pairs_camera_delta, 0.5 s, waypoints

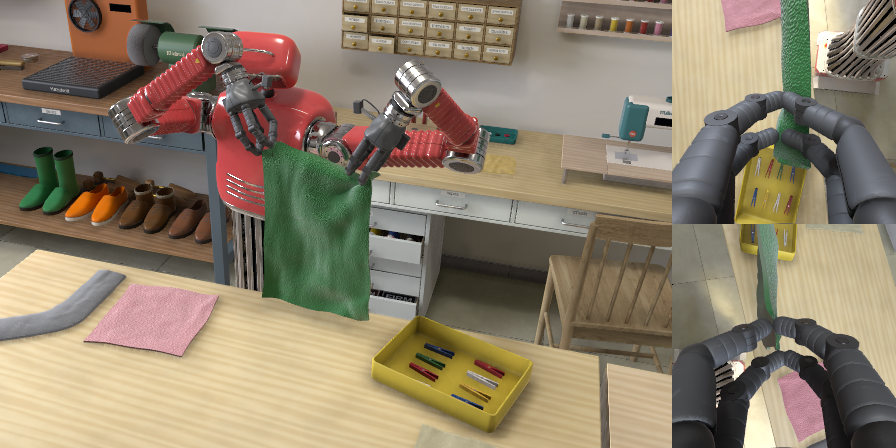R -164 -175 1644, 38 93 2, -48 22 -85, 0, tips 17 -18 145, 18 -1 144, -18 4 147, -18 -5 148. L 49 -107 1565, -48 72 50, 41 -32 86, 0, tips 18 4 146, 18 -5 147, -18 -12 144, -18 5 143. Camera 1074, 2 -87 -49

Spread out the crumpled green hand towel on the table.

R: position x=+1 y=+18 z=+13 rotation rx=-0.4 ry=-0.4 rz=-0.3 grip=-1 thumb thumb_x=+1 thumb_y=+25 thumb_z=-13 index index_x=+0 index_y=-33 index_z=-26 middle middle_x=+0 middle_y=-40 middle_z=-31 ring ring_x=+0 ring_y=+41 ring_z=-32 | L: position x=+1 y=+21 z=+14 rotation rx=+0.1 ry=-0.4 rz=-0.2 thumb thumb_x=+0 thumb_y=-28 thumb_z=-19 index index_x=+0 index_y=+42 index_z=-32 middle middle_x=+0 middle_y=+32 middle_z=-20 ring ring_x=+0 ring_y=-30 ring_z=-20
